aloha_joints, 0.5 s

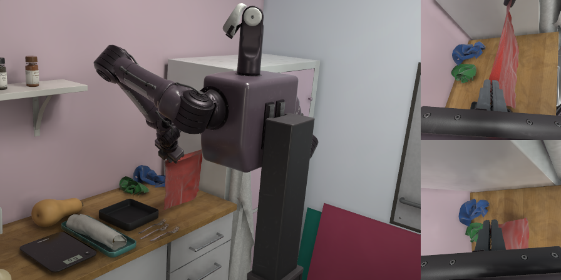R joints -9 43 4 129 -64 -68 -3, 467 -316 1116, 63 -22 -75, -78 -8 -63, 2. L joints 112 12 -136 117 -9 -30 -92, 456 -93 1129, 47 -57 -67, -87 -16 -47, 2. Torso joints 932. Base. Camera -739 1156 1708, 60 -75 -27, -77 -64 6
[1.963, 0.208, -2.367, 2.041, -0.157, -0.526, -1.603, 0.02, -0.154, 0.751, 0.074, 2.252, -1.109, -1.192, -0.056, 0.02, 0.932, 0.000, 0.000, 0.000]

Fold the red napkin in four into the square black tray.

[1.916, 0.273, -2.363, 2.038, -0.117, -0.507, -1.695, 0.03, -0.129, 0.711, 0.089, 2.228, -1.183, -1.205, -0.037, 0.03, 0.932, 0.000, 0.000, 0.000]
